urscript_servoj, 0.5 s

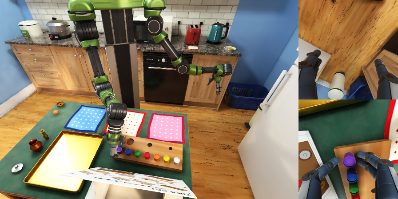R joints -8 24 88 -24 -82 -141, 649 -178 844, -2 3 -100, -83 55 3, 43, tips 0 -31 145, 12 29 146, -12 30 147. L joints 65 31 64 -38 -110 -74, 253 740 772, 0 0 -100, -100 0 0, 126, tips 0 75 145, 12 -74 147, -12 -74 147. Torso joints 561. Base. Camera 1106 -160 1534, -74 25 -63, 32 95 0
servoj([-0.1447, 0.4179, 1.5418, -0.4221, -1.4355, -2.4622]) # right
rq_move(168) # right
set_thumb([0.000, -0.031, 0.145]) # right
set_index([0.012, 0.029, 0.146]) # right
set_middle([-0.012, 0.030, 0.147]) # right
servoj([1.1336, 0.5486, 1.1143, -0.6678, -1.9200, -1.2863]) # left
rq_move(0) # left
set_thumb([0.000, 0.075, 0.145]) # left
set_index([0.012, -0.074, 0.147]) # left
set_middle([-0.012, -0.074, 0.147]) # left
set_torso([0.561])
set_base([0.000, 0.000, 0.0000])

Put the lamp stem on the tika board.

servoj([-0.1448, 0.4376, 1.5810, -0.4195, -1.4891, -2.4862]) # right
rq_move(152) # right
set_thumb([0.000, -0.035, 0.146]) # right
set_index([0.012, 0.034, 0.147]) # right
set_middle([-0.012, 0.034, 0.147]) # right
set_base([0.000, 0.000, -0.0003])
